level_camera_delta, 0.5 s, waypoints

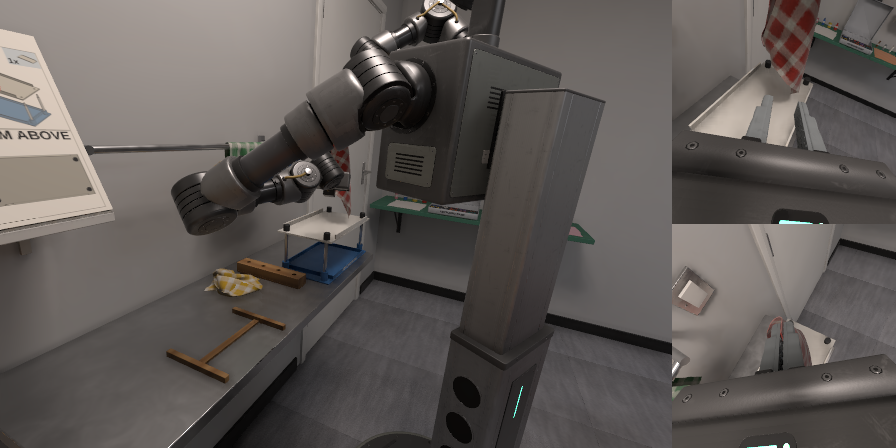R 31 -3 1230, -16 70 70, 97 0 23, 2. L 5 175 1028, 11 34 93, 99 0 -12, 28. Base. Camera 487, 2 28 96, 100 -7 0

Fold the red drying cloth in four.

R501500500500500500501 L500500500500500500500 B500500499
